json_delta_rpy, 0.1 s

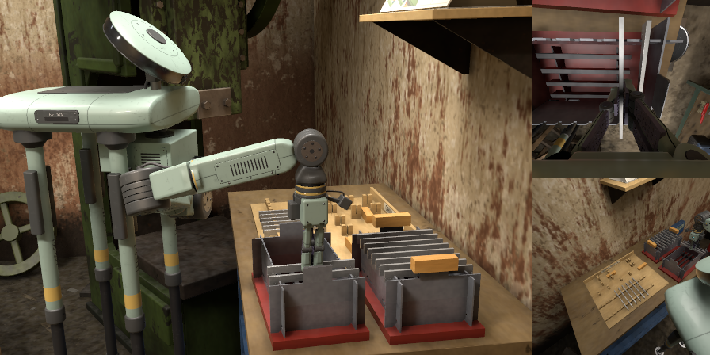R 609 -299 145, 0 -1 -100, 37 -93 1, 5. Base. Camera 775 -1408 630, -22 94 -26, 98 22 -3

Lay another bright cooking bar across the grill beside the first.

{"arm": {"position": {"x": 0.1, "y": 0.0, "z": -2.4}, "grip": 0.00}}
